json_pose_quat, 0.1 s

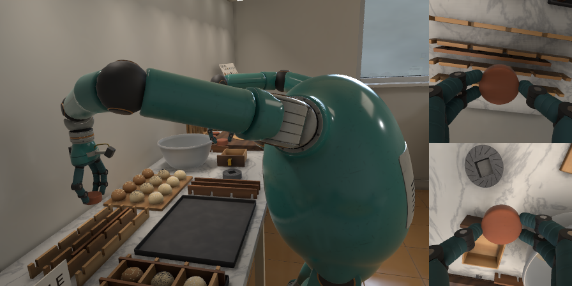R 463 -238 1002, 2 -6 -100, 84 54 -1, 43, tips 0 -30 145, 12 30 147, -12 30 147. L 508 387 998, -1 0 -100, -35 94 0, 43, tips 0 30 145, 12 -29 146, -12 -31 146. Base. Camera -201 866 1327, 52 -81 -26, -85 -52 -6
{"right": {"position": [0.463, -0.238, 1.002], "rotation": [0.025, 0.478, 0.878, -0.020], "gripper": 0.043, "thumb": [0.000, -0.030, 0.145], "index": [0.012, 0.030, 0.147], "middle": [-0.012, 0.030, 0.147]}, "left": {"position": [0.508, 0.387, 0.998], "rotation": [0.003, 0.176, -0.984, -0.001], "gripper": 0.043, "thumb": [0.000, 0.030, 0.145], "index": [0.012, -0.029, 0.146], "middle": [-0.012, -0.031, 0.146]}, "base": [0.000, 0.000, 0.000]}

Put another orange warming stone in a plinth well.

{"right": {"position": [0.463, -0.240, 1.002], "rotation": [0.025, 0.478, 0.878, -0.019], "gripper": 0.029, "thumb": [0.000, -0.015, 0.141], "index": [0.012, 0.018, 0.144], "middle": [-0.012, 0.017, 0.144]}, "left": {"position": [0.508, 0.385, 0.999], "rotation": [0.003, 0.176, -0.984, -0.002], "gripper": 0.028, "thumb": [0.000, 0.015, 0.141], "index": [0.012, -0.018, 0.143], "middle": [-0.012, -0.019, 0.144]}, "base": [-0.004, -0.009, 0.005]}
